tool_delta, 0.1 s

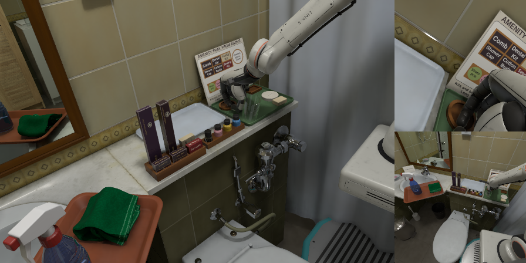R 65 571 996, -6 99 11, -47 -12 87, 0, tips 25 54 154, 26 77 157, 10 62 92, -14 58 82, -31 58 74. Base. Camera 577, -6 55 83, 99 12 0

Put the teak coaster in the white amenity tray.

R500500501500500500501t501507497i501493496m500502498r499502498l500500499 B500500500
